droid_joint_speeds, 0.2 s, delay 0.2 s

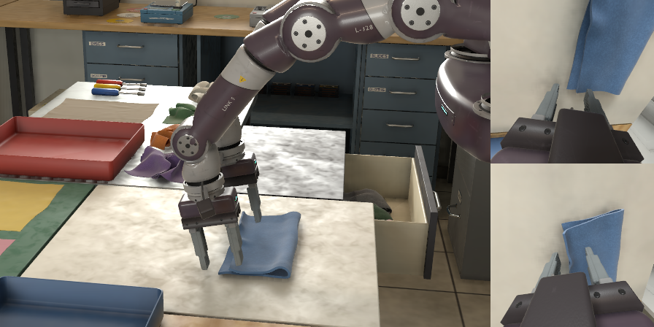R joints -16 85 -3 62 5 49 102, 502 -51 831, -23 0 -97, -97 -1 23, 50. L joints -6 76 17 50 2 50 -85, 515 134 832, -22 -1 -98, -98 -1 22, 50. Torso joints 825. Base. Camera 329 1336 1456, 11 -93 -34, -99 -13 2

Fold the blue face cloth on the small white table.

[-0.01, -0.21, 0.06, 0.23, -0.02, -0.14, 0.02, 0.44, -0.01, -0.27, 0.12, 0.22, -0.03, -0.17, 0.03, 0.47, 0.000, 0.000, 0.000, 0.00]
